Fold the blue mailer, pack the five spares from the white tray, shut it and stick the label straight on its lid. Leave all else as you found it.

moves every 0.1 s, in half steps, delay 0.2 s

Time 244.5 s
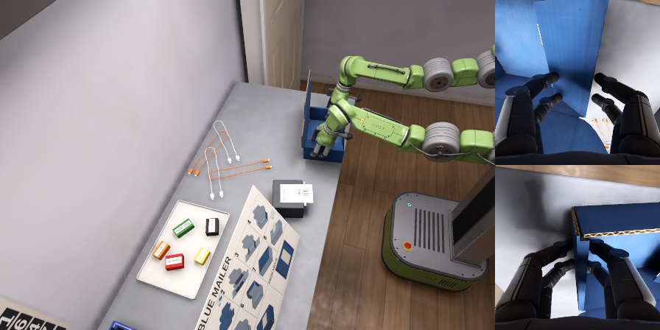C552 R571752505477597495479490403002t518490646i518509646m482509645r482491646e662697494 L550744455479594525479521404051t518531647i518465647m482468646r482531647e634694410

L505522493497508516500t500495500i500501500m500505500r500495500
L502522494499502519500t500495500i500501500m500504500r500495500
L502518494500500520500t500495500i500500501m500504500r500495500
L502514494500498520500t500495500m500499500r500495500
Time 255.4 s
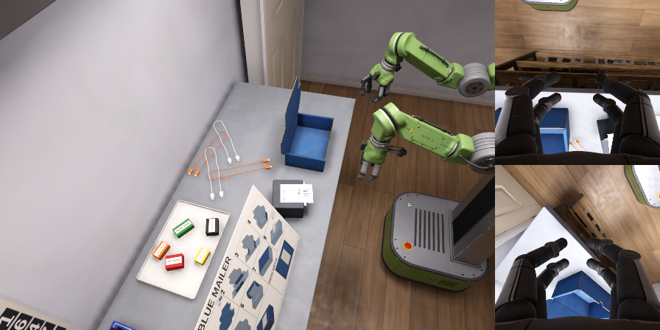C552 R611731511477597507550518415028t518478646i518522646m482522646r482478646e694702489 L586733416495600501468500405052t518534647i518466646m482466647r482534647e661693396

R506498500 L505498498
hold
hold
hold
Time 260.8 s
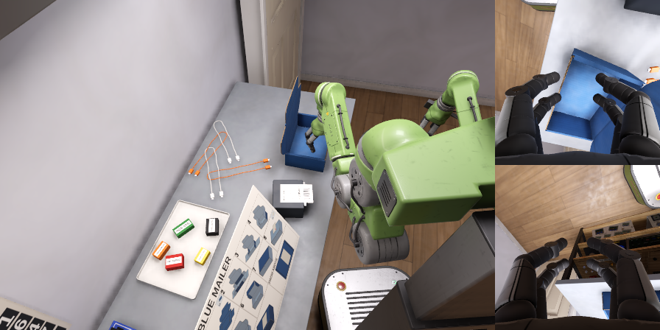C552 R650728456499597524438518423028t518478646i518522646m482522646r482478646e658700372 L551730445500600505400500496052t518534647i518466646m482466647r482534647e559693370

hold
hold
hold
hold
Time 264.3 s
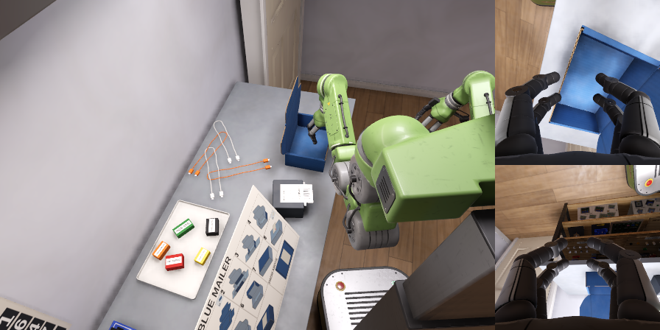C552 R645730464458589520463503407028t518478646i518522646m482522646r482478646e664697379 L555731459499600504400500496052t518534647i518466646m482466647r482534647e560691384

R484506532507460546500
R490502520505476530500
R496498505504492512500 L499498497
hold
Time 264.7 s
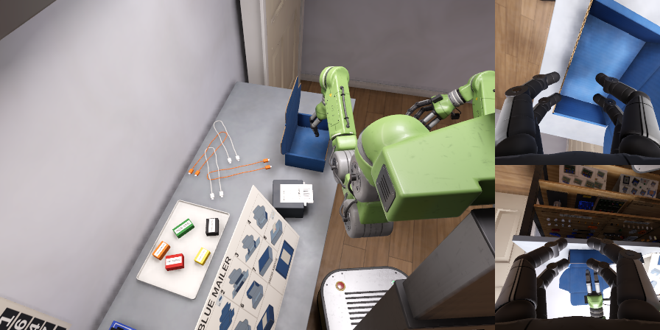C552 R641732471428569506491499400028t518478646i518522646m482522646r482478646e670695392 L557730465499600505400500496052t518534647i518466646m482466647r482534647e560690387

hold
hold
hold
L500500500
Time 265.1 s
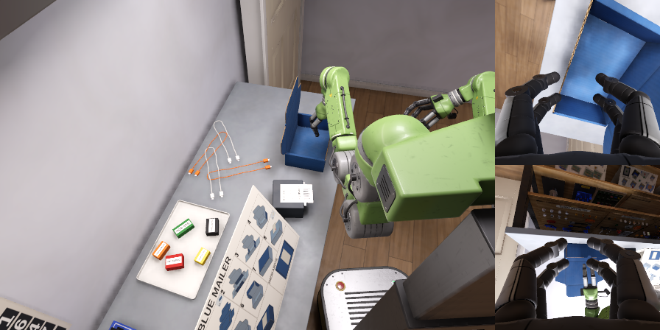C552 R641731471426567506493500400028t518478646i518522646m482522646r482478646e670695392 L557730464500600505400500496052t518534647i518466646m482466647r482534647e560690387

R499498502 L498502499
L498500499
hold
hold
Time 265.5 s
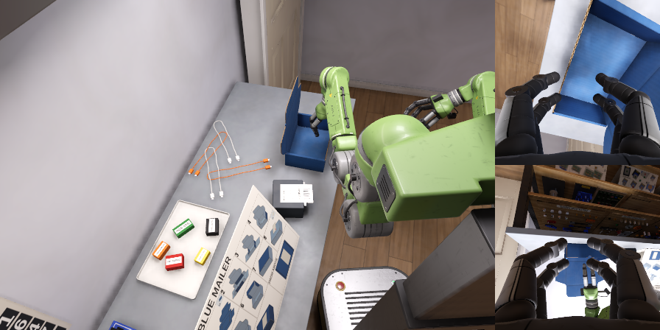C552 R641731471426567506493500400028t518478646i518522646m482522646r482478646e670695392 L557731465499600505400500496052t518534647i518466646m482466647r482534647e560690387

R499500497
R499496497 L501496498
R499486497e499500502 L499486497e500482500
R499472497e501490503 L499472497e500470500
R499462497e500476504 L499462497e500466504
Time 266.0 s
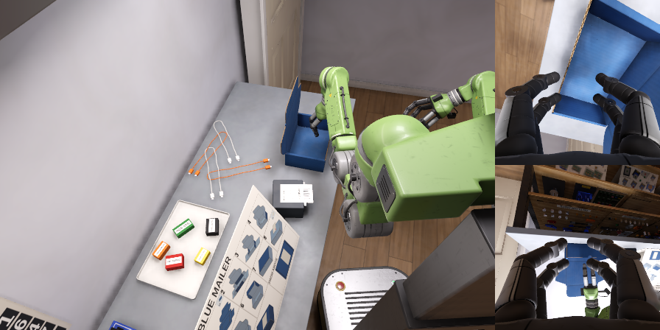C552 R641731471426567506492500400028t518478646i518522646m482522646r482478646e670695392 L557730465499600505400500496052t518534647i518466646m482466647r482534647e560689387

R501464498e500470504 L501466498e498470504
R501468498e500470504 L501470498e499472502
R499474497e499472502 L499474497e499474502
R499472497e501472503 L499470497e499472502
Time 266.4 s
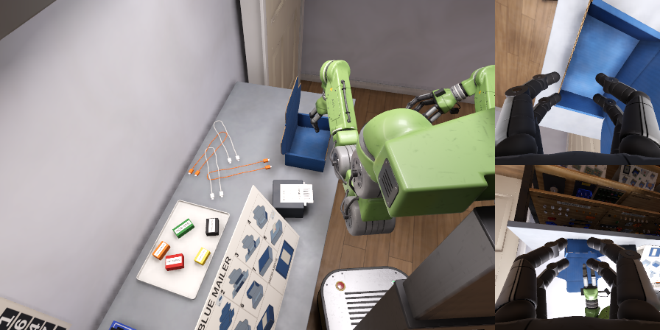C552 R641724471426567506492500400028t518478646i518522646m482522646r482478646e670690393 L557723465500600505400500496052t518534647i518466646m482466647r482534647e560682387

R499470497e499472502 L499470497e499472502
R501470498e501470503 L501472498e499472502
R499468497e500470504 L501470498e500470504
R499468497e499470502 L499468497e499470502
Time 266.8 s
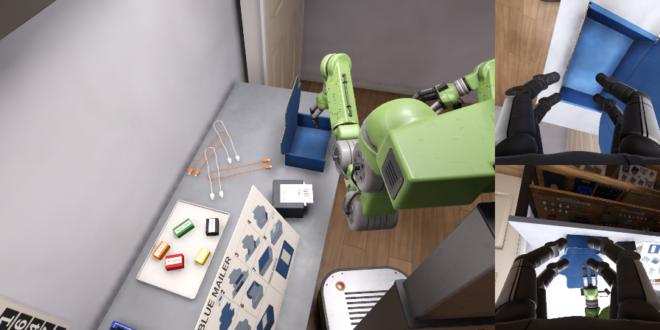C552 R641718471426567506492500400028t518478646i518522646m482522646r482478646e670683393 L557717465500600505400500496052t518534647i518466646m482466647r482534647e560676387

R499470497e500470504 L499468497e499470502
R501472498e501470503 L499472497e499472502
R501472498e501472503 L499472497e499472502
R499470497e501472503 L499472497e499472502
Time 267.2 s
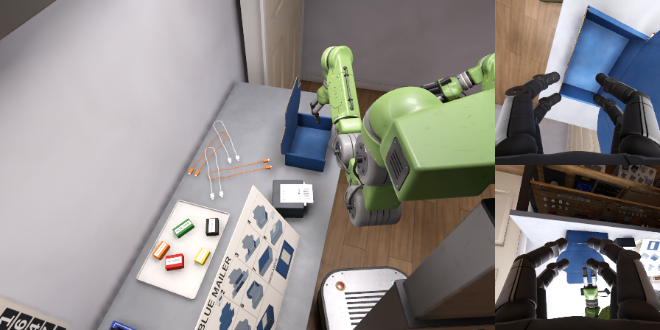C552 R640712471426567506493500400028t518478646i518522646m482522646r482478646e670677393 L557711465499600505400500496052t518534647i518466646m482466647r482534647e560669387

R499468497e499470502 L501470498e499472502
R499468497e500470504 L502468496e499470502
R499470497e501470503 L499468497e499470502
R499470497e499470502 L499472497e499472502
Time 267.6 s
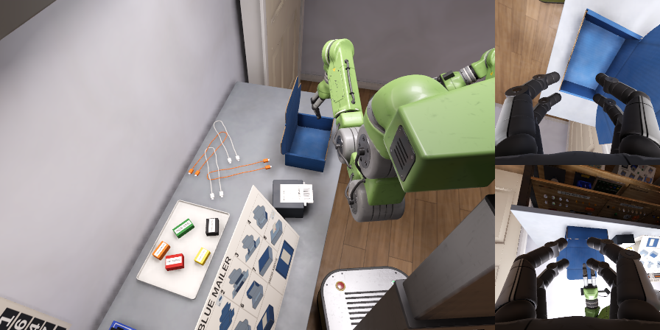C552 R641705471426567506492500400028t518478646i518522646m482522646r482478646e670671393 L557705465500600505400500496052t518534647i518466646m482466647r482534647e560663387

R501470498e499470502 L499472497e499472502
R501470498e501472503 L501470498e499472502
R499472497e499474502 L501470498e499474502
R499478497e499476502 L501476498e499478502
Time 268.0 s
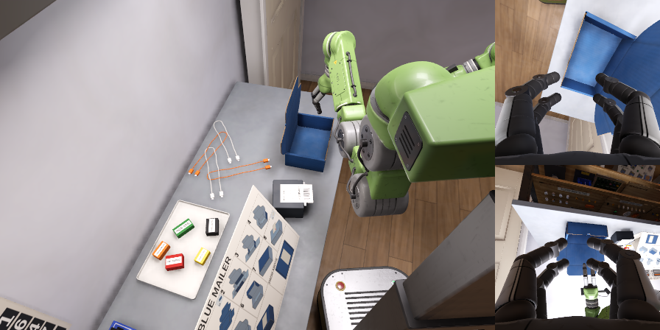C552 R641699471426567506492500400028t518478646i518522646m482522646r482478646e670665393 L557699465499600505400500496052t518534647i518466646m482466647r482534647e560657387

R499488497e499480502 L499488497e500484500
Re501492503 Le499494502
Re499498502 Le499498502
hold
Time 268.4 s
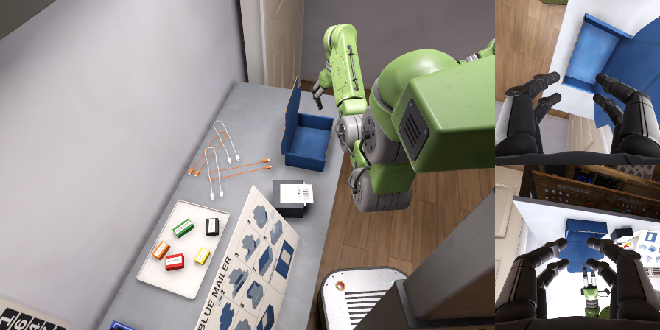C552 R640696471426567506493500400028t518478646i518522646m482522646r482478646e670661392 L557695465500600505400500496052t518534647i518466646m482466647r482534647e560654387

R501496498
L499500493499498502500
L496514474499486513500
L488532452496474524500
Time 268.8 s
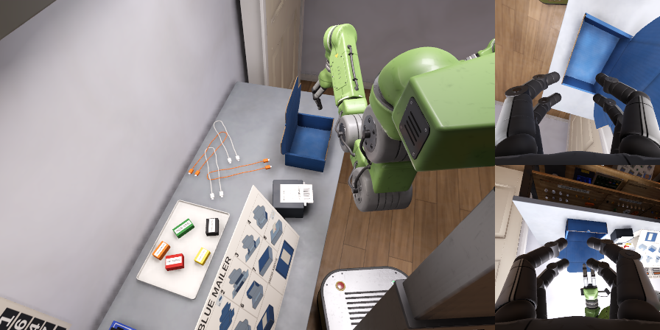C552 R641696471426567506493500400028t518478646i518522646m482522646r482478646e670661392 L557695465499600505400500496052t518534647i518466646m482466647r482534647e560653387

L474538433493466536500
L459534422493466543500
L442522421490472544500
L428506429487480540500
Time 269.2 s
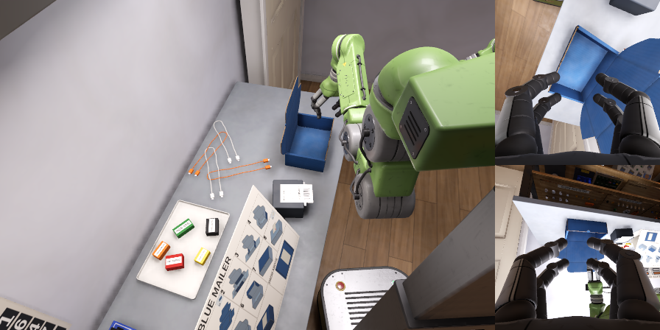C552 R641696471426567506493500400028t518478646i518522646m482522646r482478646e670661392 L553702454479598500405479477052t518534647i518466646m482466647r482534647e563658377

L417488439486490533500
L411476448485496526500
L408468455483500519500
L407464459483502515500
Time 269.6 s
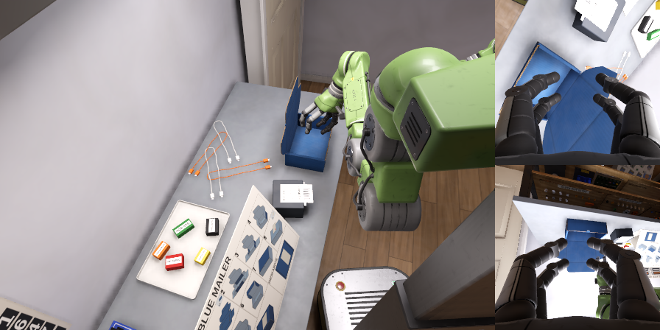C552 R641696471426567506493500400028t518478646i518522646m482522646r482478646e670661393 L536702440455588489417454469052t518534647i518466646m482466647r482534647e562660370

L407462463483502510500
Re499498502 L404460464484502506500e480508511
L404462466488500504500
L402466465490498502500
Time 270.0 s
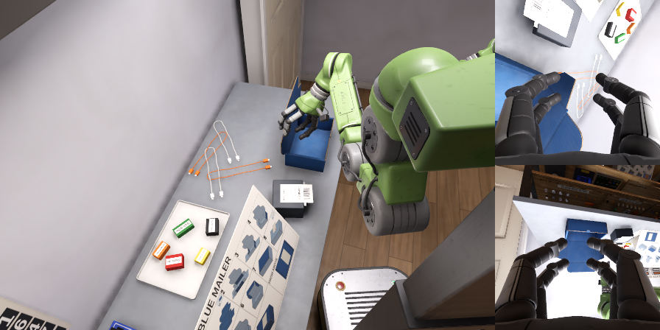C552 R641696471426567506493500400028t518478646i518522646m482522646r482478646e670661393 L517694432447582479421443476052t518534647i518466646m482466647r482534647e558661370

L400470464495494502500
L401478463499488502500
L400488458506482500500
L402500454511476500500
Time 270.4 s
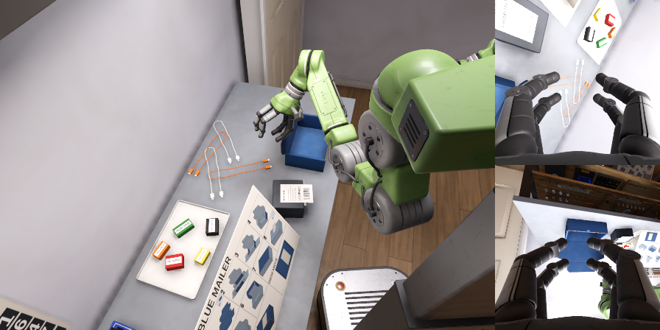C552 R641696471426567506492500400028t518478646i518522646m482522646r482478646e670661393 L496688424447580473423441477052t518534647i518466646m482466647r482534647e552662372

L404514449519466501500
L409526449524460504500
L414536447529454503500
L418544446531450504500
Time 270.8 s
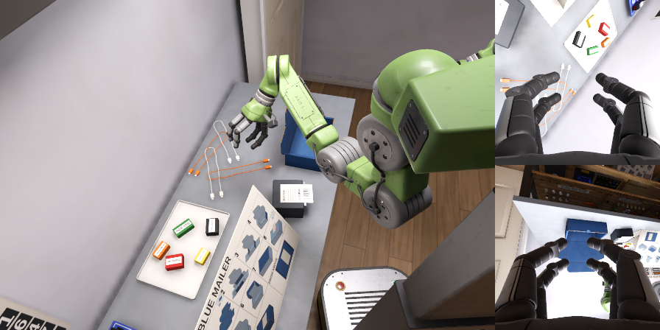C552 R640696471426567506492500400028t518478646i518522646m482522646r482478646e670661392 L476690415453583471430445455052t518534647i518466646m482466647r482534647e544663372

L423550446531446504500
L426554445533442503500
L428558444533440503500
L428560444533438503500
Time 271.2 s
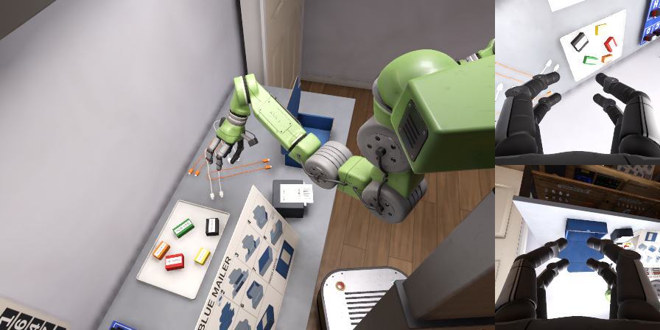C552 R640696471426567506492500400028t518478646i518522646m482522646r482478646e670661393 L459700404463589473455457422052t518534647i518466646m482466647r482534647e536664370

L430562445532436502500
L432562445530436502500
L431562447528436501500
L429560446526434500500
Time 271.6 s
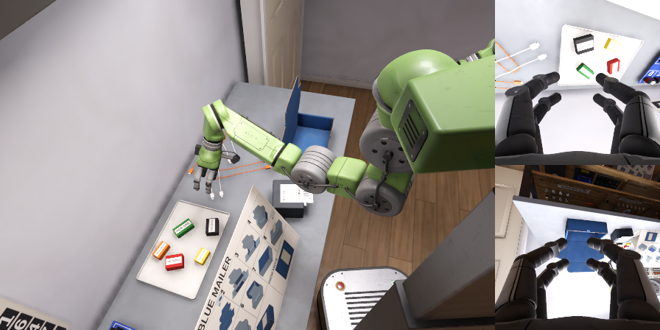C552 R640696471426567506492500400028t518478646i518522646m482522646r482478646e670661393 L444713393473594479497477403052t518534647i518466646m482466647r482534647e526665367

L428556448523436501500
L431550452522442500500
L440540457517450501500
L447530465514460502500
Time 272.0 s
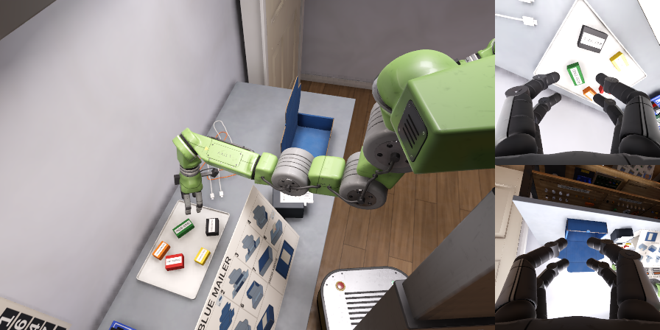C552 R640696471426567506492500400028t518478646i518522646m482522646r482478646e670661393 L429727382483597485542493409052t518534647i518466646m482466647r482534647e511662365

L468516478508476501500
L489502491
hold
hold
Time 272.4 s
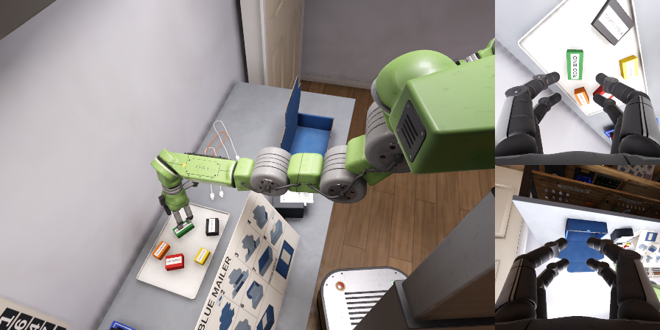C552 R640695471426567506493500400028t518478646i518522646m482522646r482478646e670661393 L420733377487598488562499422052t518534647i518466646m482466647r482534647e502658364

L501498498502500501500
L501502498
L501522498
L500546500500502500500
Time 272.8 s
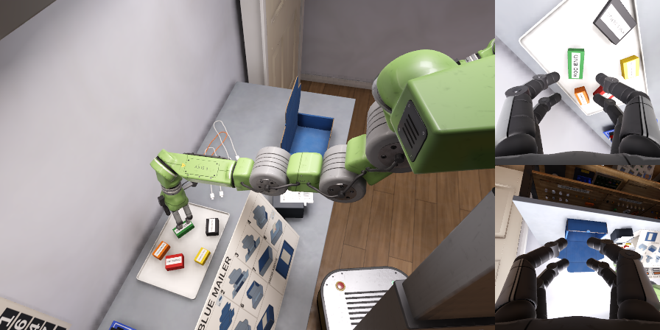C552 R640696471426567506492500400028t518478646i518522646m482522646r482478646e670661393 L420733377487598489563500422052t518534647i518466646m482466647r482534647e502658364

L502558501
L501558503
L502550501501502503500
L503540499
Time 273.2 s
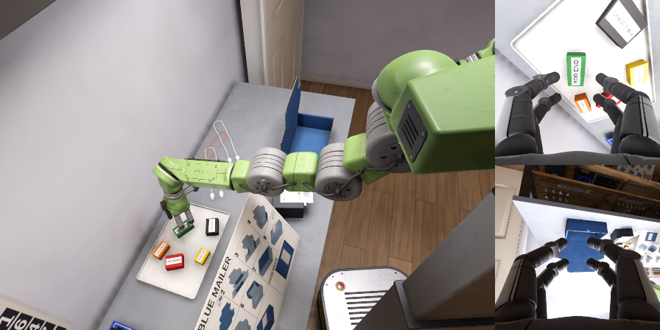C552 R640696471426567506493500400028t518478646i518522646m482522646r482478646e670661393 L420743377487599489562499422052t518534647i518466646m482466647r482534647e499660365

L503534499
L501530498
L501518498
hold
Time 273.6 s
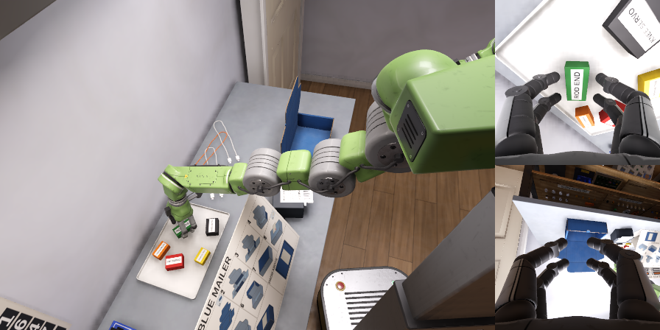C552 R640696471426567506493500400028t518478646i518522646m482522646r482478646e670661393 L420752377486598489561500421052t518534647i518466646m482466647r482534647e497660365

L503498499500500500500
hold
hold
L503498497
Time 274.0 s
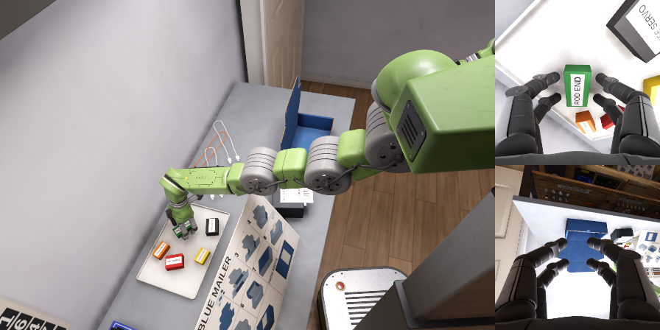C552 R640696471426567506493500400028t518478646i518522646m482522646r482478646e670661393 L420754377486599489561500421052t518534647i518466646m482466647r482534647e496660366

hold
hold
L504496495
hold
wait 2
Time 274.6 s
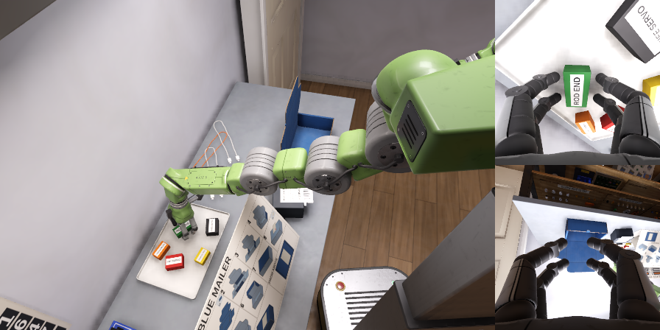C552 R640696471426567506493500400028t518478646i518522646m482522646r482478646e670661393 L420754377487599489561500421052t518534647i518466646m482466647r482534647e497660365

L503498499
Lt500495500i500505500m500505500r500495500
Lt500489500i500511500m500511500r500489500
Lt500488500i500512500m500512500r500488500
Lt500489500i500512500m500512500r500488500
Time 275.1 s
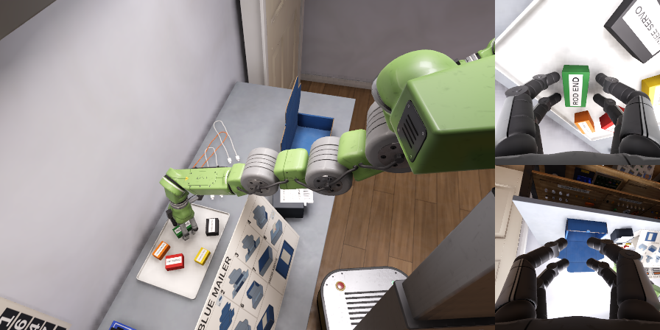C552 R640696471426567506493500400028t518478646i518522646m482522646r482478646e670661393 L420754377487599489561500421048t518532647i518468647m482468647r482532647e497660365

Lt500497499i500505499m500505499r500495499
Lt500491496i500513495m500513495r500488495
Lt500485494i500522491m500522491r500479491
Lt500483493i500524490m500524490r500476490
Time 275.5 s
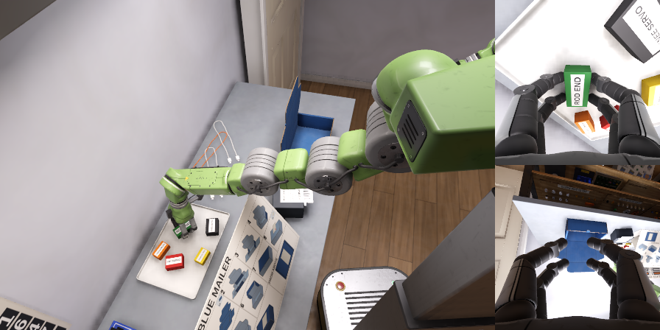C552 R640696471426567506493500400028t518478646i518522646m482522646r482478646e670661393 L420754377487599489561500421032t518524647i518476647m482476647r482524647e497660365

L503484499i500523491m500522491r500477491
L506458500500502500500t500484494
L518432510498506499500
L535416521495514496500m500522492r500478492
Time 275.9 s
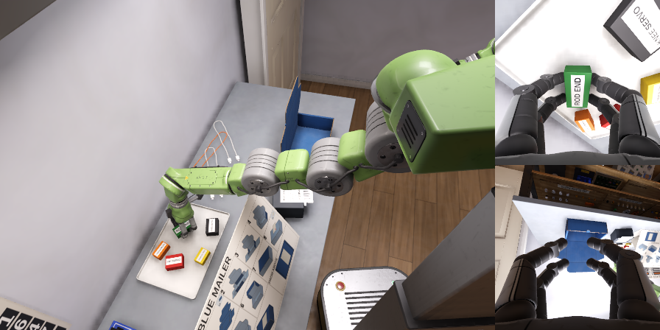C552 R640696471426567506493500400028t518478646i518522646m482522646r482478646e670661393 L420750377486598489561500421030t518523646i518477646m482477646r482523646e499661365

L538426523495516496500e536502507
L523460512e517502505
L507490503499502497500e499498502
Le495496502
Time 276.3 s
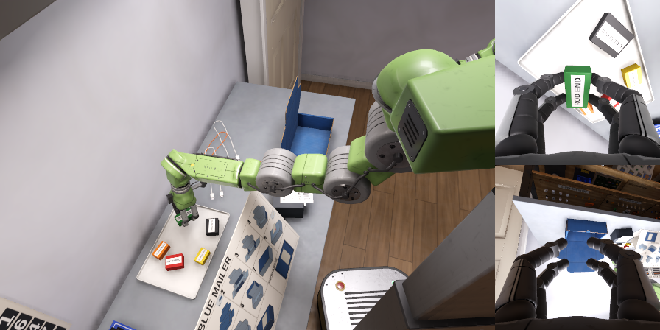C552 R641696471426567506492500400028t518478646i518522646m482522646r482478646e670660393 L426737381487598488554497416030t518523646i518477646m482477646r482523646e507662365

hold
hold
L537476520496518494500
L573458544491536490500
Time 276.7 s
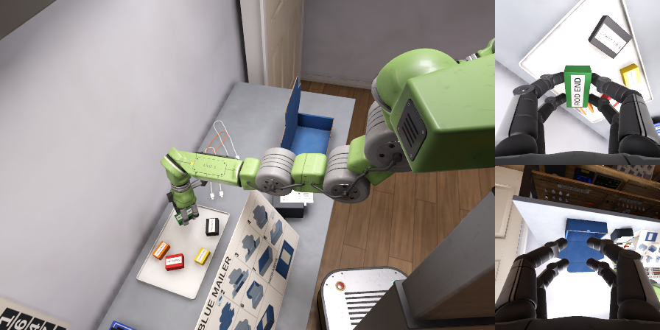C552 R640695471426567506493500400028t518478646i518522646m482522646r482478646e670660393 L426737381488598488554496416030t518523646i518477646m482477646r482523646e506661365

L592460554488548486500
L597470554488554482500
L597478547490562478500
L592482539489566474500
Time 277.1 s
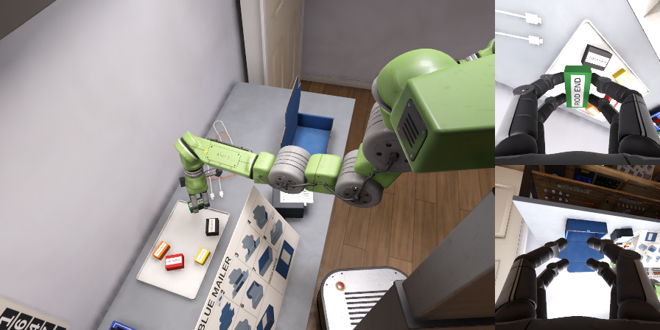C552 R641696471426567506493500400028t518478646i518522646m482522646r482478646e670660393 L443730392492598484524486404030t518523646i518477646m482477646r482523646e518663368

L586482527490570472500
L582480517493572471500e535502504
L585480510495570472500e538506498
L590480507495568472500
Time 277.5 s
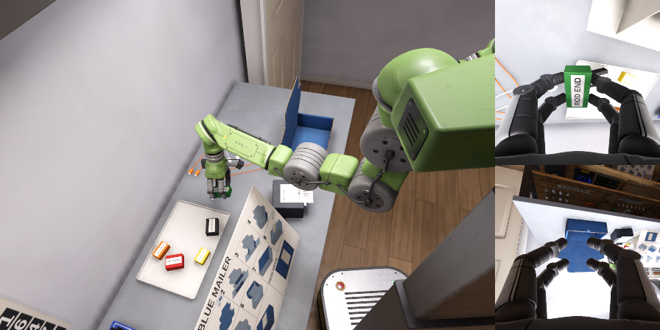C552 R640696471426567506493500400028t518478646i518522646m482522646r482478646e670660393 L462726398500598479471480406030t518523646i518477646m482477646r482523646e527664370

L600484510496562474500
L609488513496554479500
L611494519494542482500
L612500523495532487500
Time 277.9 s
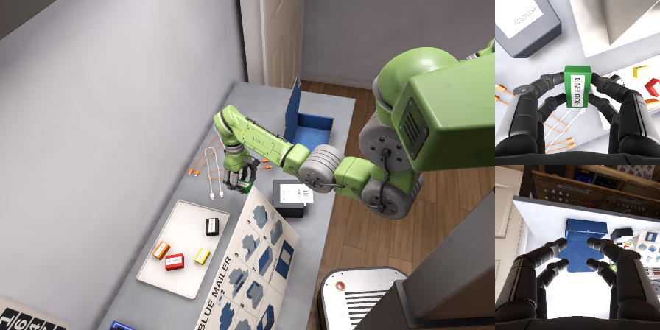C552 R640696471426567506493500400028t518478646i518522646m482522646r482478646e670660393 L482722400505597474430485430030t518523646i518477646m482477646r482523646e538664367

L609504529497522492500
L608506532496514494500
L607508539497508497500
L605508544498504499500e528500501
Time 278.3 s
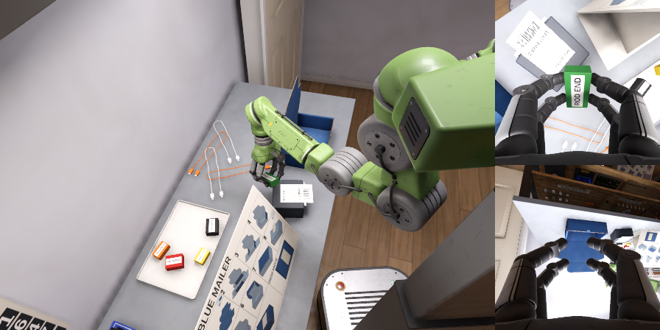C552 R641696471426567506493500400028t518478646i518522646m482522646r482478646e670660393 L505723406505595470418487444030t518523646i518477646m482477646r482523646e549663364

L600508551499500502500e522506509
L598506556500496504500e516502518
L592504565504492506500e514494528
L585504572505488509500e512494538
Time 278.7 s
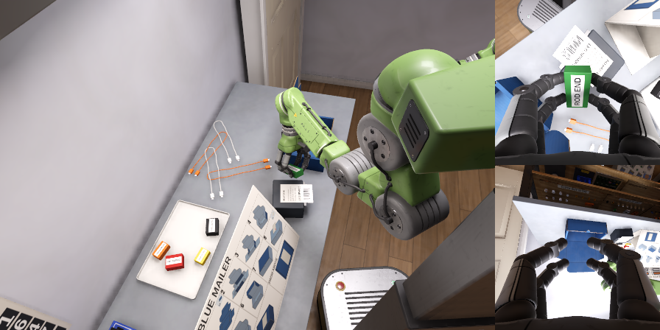C552 R641696471426567506493500400028t518478646i518522646m482522646r482478646e670660393 L526725417502595469418484445030t518523646i518477646m482477646r482523646e554663365

L574502583509482510500
L561500593514478513500
L542496600519472517500
L528496605522468516500
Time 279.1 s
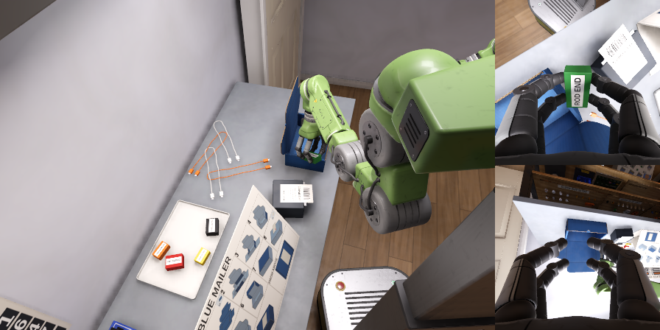C552 R641696471426567506492500400028t518478646i518522646m482522646r482478646e670660393 L542725435497597474427480435030t518523646i518477646m482477646r482523646e557662375

L512500607524466515500
L498508608529464514500
L489524604529466514500
L483540597530466512500
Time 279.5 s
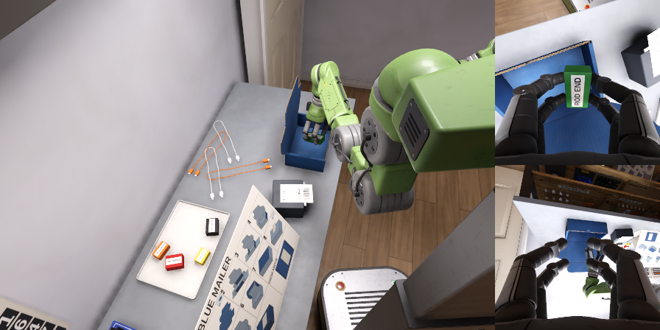C552 R641696471426567506492500400028t518478646i518522646m482522646r482478646e670660392 L545726458490599487447484417030t518523646i518477646m482477646r482523646e558661388

L480558578527472509500
L482574559523478507500
L486578538516486504500
L491574522512492503500
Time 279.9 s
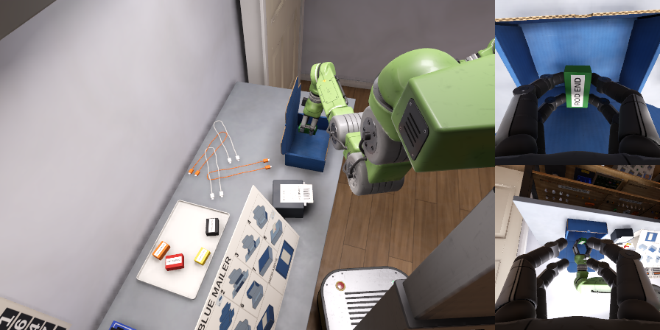C552 R641696471426567506492500400028t518478646i518522646m482522646r482478646e670660392 L541738476485599500466495406030t518523646i518477646m482477646r482523646e557663399

L494562508508496501500
L497546501
L500524500
L499508497
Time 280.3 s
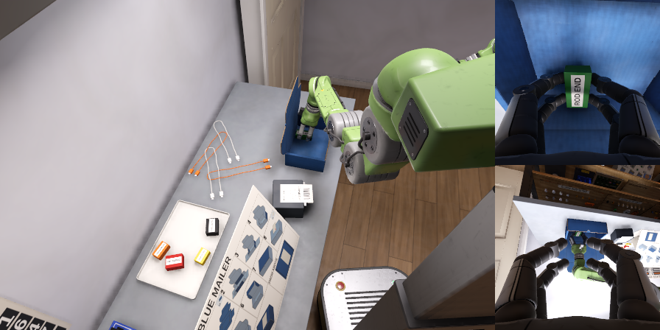C552 R641696471426567506492500400028t518478646i518522646m482522646r482478646e670660392 L540752479484599504470499405030t518523646i518477646m482477646r482523646e557666403

hold
hold
L501498498
hold
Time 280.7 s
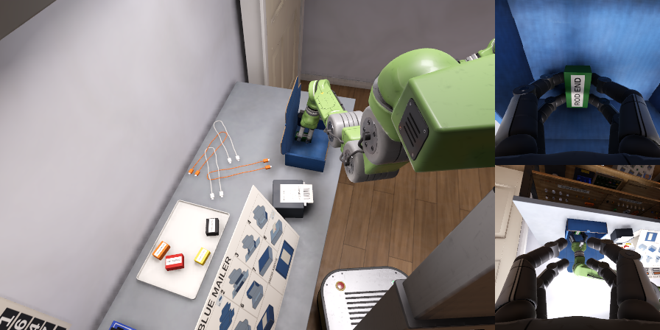C552 R641696471426567506493500400028t518478646i518522646m482522646r482478646e670660392 L540753479484599505470500405030t518523646i518477646m482477646r482523646e557667403

hold
hold
L499498497
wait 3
L501502498t500492498i500512497m500511497r500488497
L501504498t500499500i500501500m500501500r500499500
Lt500501500i500499500m500499500r500501500
L499494497t500501500i500499500m500499500r500501500
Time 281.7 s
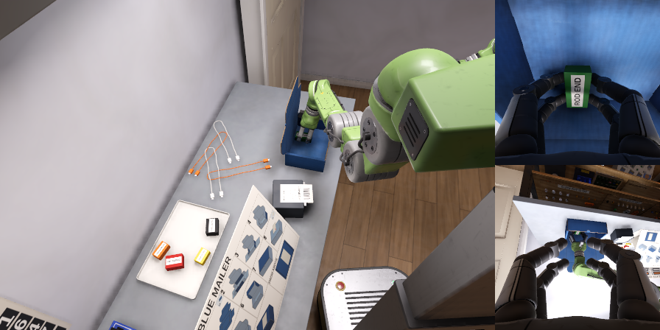C552 R641696471426567506493500400028t518478646i518522646m482522646r482478646e670660392 L540754479484599505470500405031t518523646i518476646m482477646r482524646e557667403

L500470494t500502500i500498500m500499500r500502500
L500442489497502501500t500502500i500498500m500498500r500502500
R500498496 L502418475493508501500t500509500i500491500m500491500r500509500
L503408456487516501500t500512500i500489500m500488500r500512500
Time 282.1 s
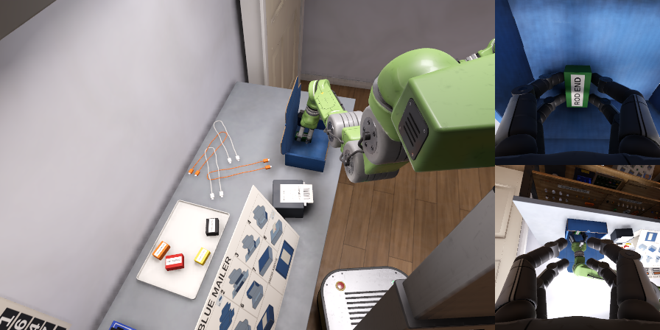C552 R641696471426567506493500400028t518478646i518522646m482522646r482478646e670660392 L540750479484599505470500405036t518526646i518474646m482474646r482526646e557666401

L503418432478522501500i500490500r500510500
L501436414471526501500
L501456400468530498500
L497470394467532497500
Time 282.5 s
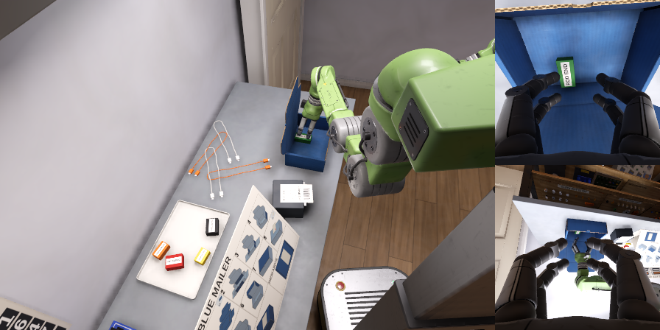C552 R641696471426567505493500400028t518478646i518522646m482522646r482478646e670660392 L540733468482598497458489410057t518537646i518464647m482464646r482536646e558663392

L490484390466528494500
L486492390466524492500
L479498389469522491500
L470500390473518493500
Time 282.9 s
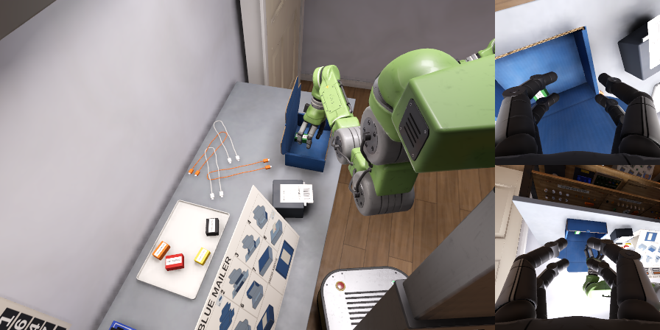C552 R641696471426567505493500400028t518478646i518522646m482522646r482478646e670660392 L539727446483596479439473425059t518538646i518462647m482463646r482537646e558662380

L457502395477510493500e492504451
L446500401482500492500e490504457
L431496410488490493500e488506462
L420492421493480495500
